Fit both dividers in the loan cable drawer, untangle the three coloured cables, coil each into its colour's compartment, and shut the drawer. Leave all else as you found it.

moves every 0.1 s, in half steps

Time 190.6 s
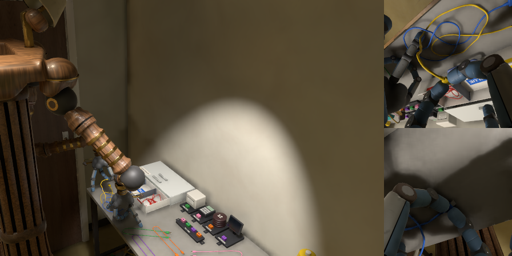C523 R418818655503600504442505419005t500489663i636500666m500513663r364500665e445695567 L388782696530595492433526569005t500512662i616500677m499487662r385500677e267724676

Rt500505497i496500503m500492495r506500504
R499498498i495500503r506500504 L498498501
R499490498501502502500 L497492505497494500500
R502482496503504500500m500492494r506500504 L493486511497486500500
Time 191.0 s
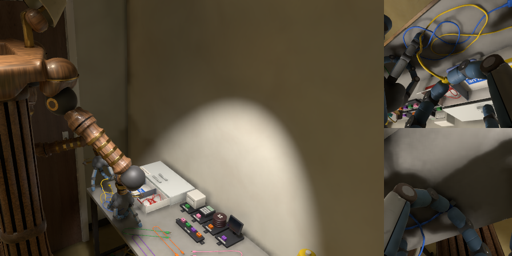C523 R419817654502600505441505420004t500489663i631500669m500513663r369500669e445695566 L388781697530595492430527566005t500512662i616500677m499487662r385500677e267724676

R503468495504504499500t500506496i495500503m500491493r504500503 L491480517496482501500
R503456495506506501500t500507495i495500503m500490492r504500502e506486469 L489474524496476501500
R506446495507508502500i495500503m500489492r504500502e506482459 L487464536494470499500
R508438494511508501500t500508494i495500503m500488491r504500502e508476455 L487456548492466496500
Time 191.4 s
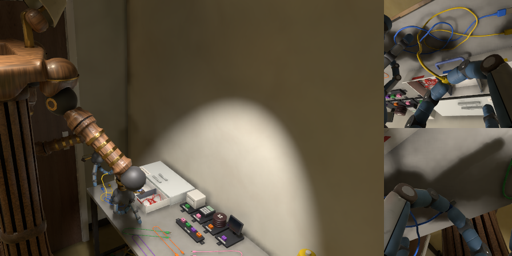C523 R420807653502599510437509423004t500489663i626500672m500513663r374500672e447692559 L386774704532595494419530550005t500512662i616500677m499487662r385500677e266723674

R509432495513510500500i495500503r504500502e507472448 L491448569492462493500
R509428495514510499500t500509493i495500503m500487490r505500503e502474445 L495442583493460491500
R512424496516510498500i495500502m500486490r505500503e499474444 L496438595492458486500
R510422497515510496500t500510492i495500502m500486489r505500503e499474447 L499436598493460482500
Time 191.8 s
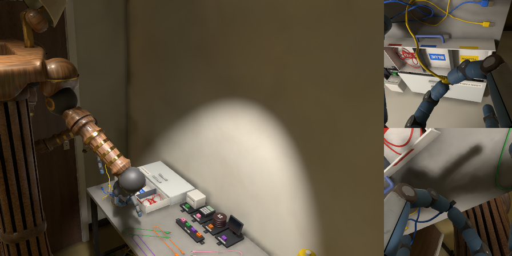C523 R423790653505598521431518430004t500489663i620500675m500513663r380500675e447686546 L385761723541591500411540520005t500512662i616500677m499487662r385500677e270724672

R509420498512508498500e499474457 L498434594496464483500
R507416499509508498500i497500501r504500501e503474465 L497432587498466484500
R506408501504508499500e511472478 L495430581498470484500
R504402502498508501500e518472493 L493432575499474486500
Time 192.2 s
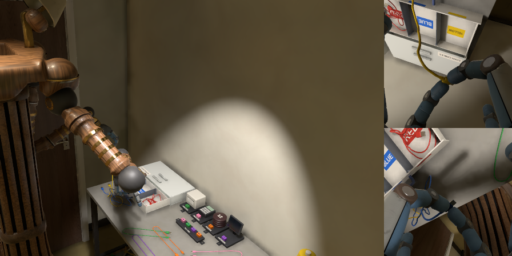C523 R425770653507596526427522435004t500489663i616500676m500513663r384500676e448679538 L385745742551586509414551496005t500512662i616500677m499487662r385500677e276726673

R505398503494508502500e526470507 L493430575500476487500
R504394505491506502500e533470519 L493430575501480489500
R502390503487504503500e538470531 L492428573504484492500
R502386503484504505500 L492426570502486493500
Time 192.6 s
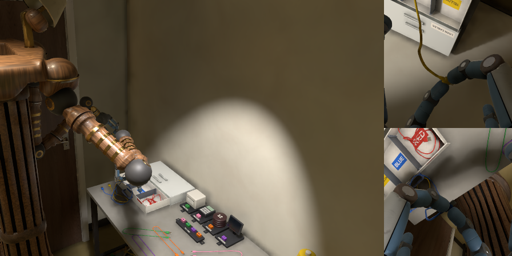C523 R426746653506598518424516438004t500489663i616500676m500513663r384500676e454673541 L384729759555581518420558485005t500512662i616500677m499487662r385500677e287727678

R504384505484506505500 L491426566501488494500
R502382506484504505500 L491426563502490496500
R502382503484504505500 L492424557503490498500
R502382503484504505500e542456559 L490422552503492500500
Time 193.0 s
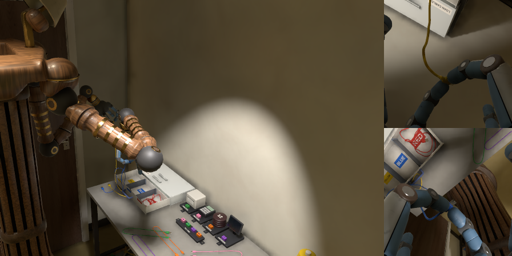C523 R428720653503600507421506439004t500489663i616500676m500513663r384500676e465663552 L382712773556580523423560480005t500512662i616500677m499487662r385500677e302727689

R502382503487502506500e538452554 L488420546503494500500
R501394502490502503500 L489428537501494502500
R498434501494502502500 L495454519e538486544
R497472500 L497478505e502494529
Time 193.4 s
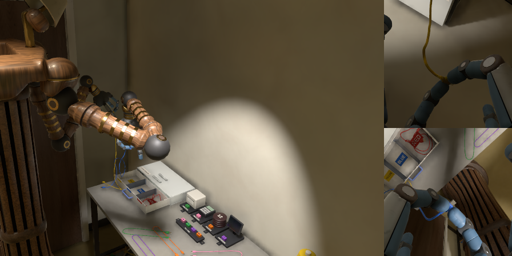C523 R429702653501600501420501440004t500489663i616500676m500513663r384500676e471653560 L381700780555580525423560478005t500512662i616500677m499487662r385500677e315724702

R496486498 L494490499e488500520
R496486498 L494490499e485500520
R497486500 L497488502e486498524
R498486501 L498488504e484496525
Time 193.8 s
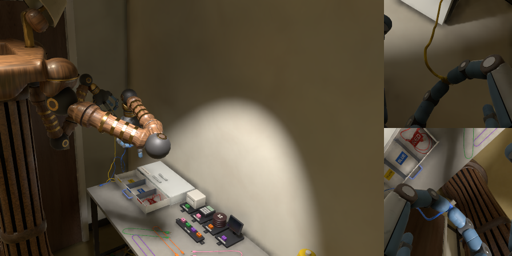C523 R428699653500600501420501440004t500489663i616500676m500513663r384500676e472652561 L380697780555580525423560478005t500512662i616500677m499487662r385500677e312724706

R501486502 L498490504e482496525
R500486500498500501500 L496492501500500500500e479496525
R499486498 L494490499e479496525
R496484498 L496488501e483494527
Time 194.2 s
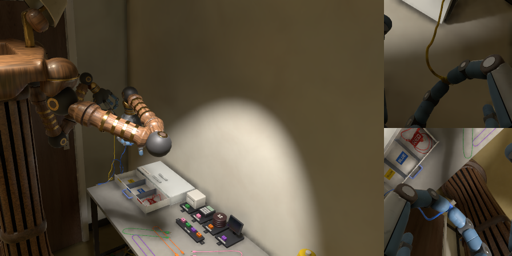C523 R429696653500600500420500440004t500489663i616500676m500513663r384500676e472650562 L380695781554580526423559477005t500512662i616500677m499487662r385500677e307723711

R496486498 L497488502e484494528
R499486498 L496490501500498500500e483494527
R500486500 L496490501e483494524
R499486498 L496488501e486492524
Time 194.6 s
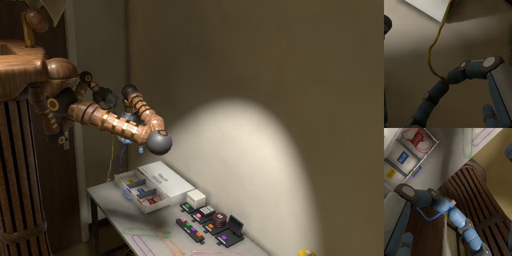C523 R429693653500600500420500440004t500489663i616500676m500513663r384500676e473648562 L380693781554580526423559477005t500512662i616500677m499487662r385500677e303722716

R499486498 L496488501e487492526
R499486498499502498500 L496490501e486492524
R499480498 L494484502498500501500e479486535
R500464497502500499500 L491472502e463474560
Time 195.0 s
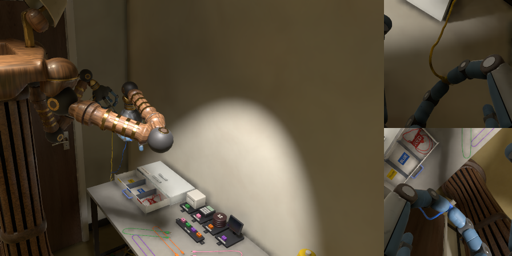C523 R429689653501600500419501441004t500489663i616500676m500513663r384500676e474646563 L379690782553581526423559476005t500512662i616500677m499487662r385500677e299720722

R502452496503500500500 L488464502498498501500e451466577
R502448496503502500500 L485462504498498501500e451460580
R503444495504502499500 L485458504498498501500e452452581
R507434492506500498500 L483448501497498502500e447436591
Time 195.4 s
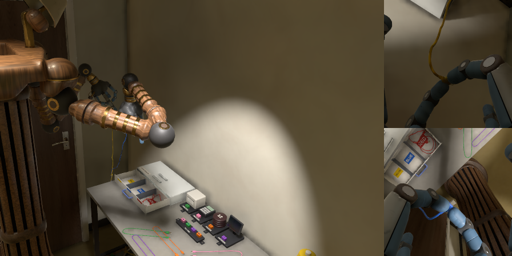C523 R430677652501600504419503442004t500489663i616500676m500513663r384500676e475640563 L377682783551582527422557474005t500512662i616500677m499487662r385500677e288711738

R508424488508500497500 L479440496495498504500e443422599
R509416485509502495500 L475434494497496505500e446410599
R512410483512502496500 L471428492497496505500e449402597
R515404480513502494500 L470422491495496504500e453394589
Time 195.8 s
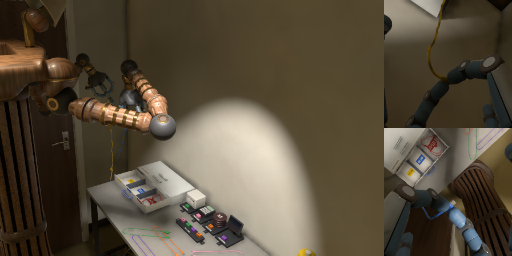C523 R433658650505599512418511443004t500489663i616500676m500513663r384500676e476630559 L371667782547584527421553470005t500512662i616500677m499487662r385500677e275692759

R517398476515502493500 L467414488495496504500e458386582
R520394474518504493500e492446458 L466408489495496504500e462382574
R522394473518504493500e481416431 L467406488497496502500e469384563
R522394470517504492500e462380405 L470406488496494501500e476388553
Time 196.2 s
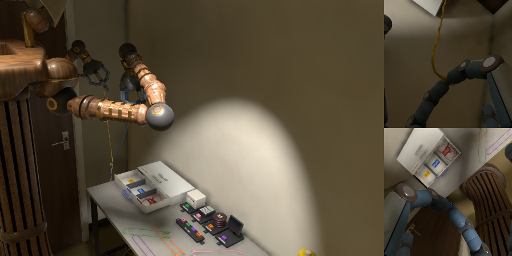C523 R438634646511596525418523447004t500489663i616500676m500513663r384500676e474615547 L364648780543586526421550465005t500512662i616500677m499488662r385500677e265667775

R522396467515504490500e446376400 L470404491497494500500e480392542
R522398467514504492500e449408420 L472402494499496498500t500491493m501510493e481394533
R523402468511506491500e448422434 L476404496498496497500e461380521
R528406468509508493500e453436448 L479406499499494496500e436364510
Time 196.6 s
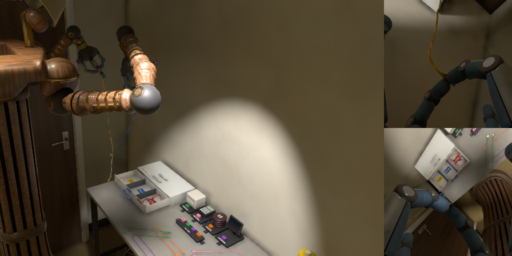C523 R444612639519593533418533453004t500489663i616500676m500513663r384500676e462591528 L358627779542586527423550460002t500512663i616500677m499490660r385500677e258641782

R530406464507508492500e463458463 L480404501502494493500e423356490
R533406458504508492500e458454460 L480402501502494493500m501509494e419354475
R482534519497498502500e517516515 L497500505499500498500
Re539538536 L494500505
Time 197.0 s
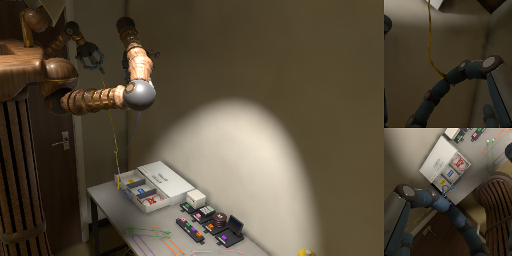C523 R445608637520592534418534454004t500489663i616500676m500513663r384500676e458586523 L357624778543586528424551459002t500512663i615500677m499490661r385500677e254633783

hold
R499498498500500500500
hold
Lt500490492m501508495
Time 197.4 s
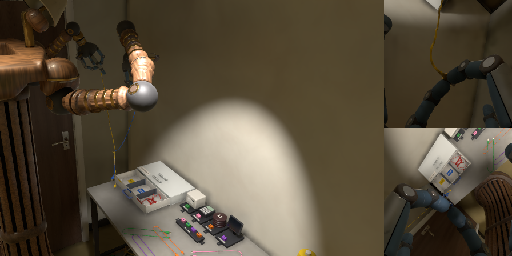C523 R446608638520592533418534455004t500489663i616500676m500513663r384500676e459587525 L358624779543586527424550459002t500512663i615500677m499490661r385500677e254633783

hold
hold
hold
hold
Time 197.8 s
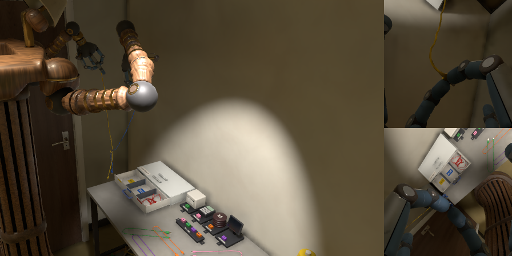C523 R445608638520592533418534455004t500489663i616500676m500513663r384500676e459587525 L357624779543586527424551459002t500512663i615500677m499490661r385500677e253633783

hold
hold
hold
Lt500490490m500508495
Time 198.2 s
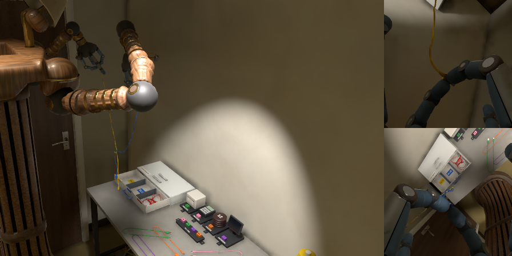C523 R446608638520592533418534455004t500489663i616500676m500513663r384500676e459587525 L357624779543586527424551459002t500512663i615500677m499490661r385500677e253633783

hold
hold
hold
Lm500507496
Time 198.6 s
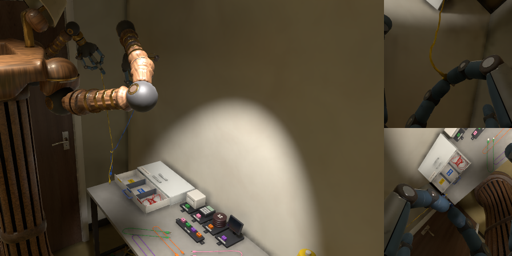C523 R445608638520592533418534455004t500489663i616500676m500513663r384500676e459587525 L357624779543586527424551459002t500512663i615500677m499490661r385500677e253633782

hold
hold
hold
hold
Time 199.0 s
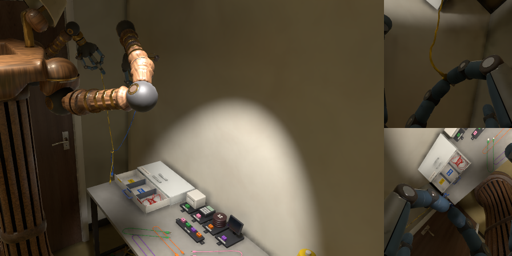C523 R445608638520592533418534455004t500489663i616500676m500513663r384500676e459587525 L357624779543586527424551459002t500512663i615500677m499490661r385500677e253633783

hold
hold
hold
hold
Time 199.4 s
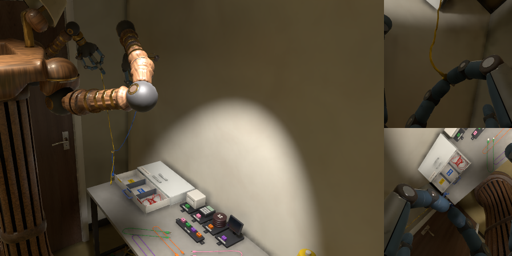C523 R445608638520592533418534455004t500489663i616500676m500513663r384500676e459587525 L357624779543586527424551459002t500512663i615500677m499490661r385500677e253633783

Lm500506497
hold
hold
hold
